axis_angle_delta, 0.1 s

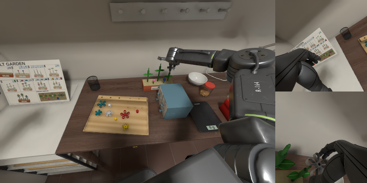R 631 -486 196, 15 -18 -97, 61 -76 23, 50, tips 13 8 105, 20 71 106, 6 71 105, -8 35 51, -18 34 46. L 459 336 353, 0 0 -100, -100 0 0, 81, tips 13 10 103, 18 -89 104, 3 -90 105, -11 -90 102, -24 -88 86. Base. Head -21 46. Camera 129 -29 593, 65 -25 -72, -35 -93 0

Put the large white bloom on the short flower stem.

right position: 0.4 -0.5 -0.5; rotation: -0.53 -0.47 -0.70 0.5; gripper: 3.5; thumb: 0.0 0.4 0.0; index: 0.0 -0.1 0.0; middle: 0.0 -0.2 0.0; ring: 0.0 0.0 0.0; little: 0.0 0.0 0.0
left position: 0.0 0.0 0.0
base: 0.0 0.0 0.0
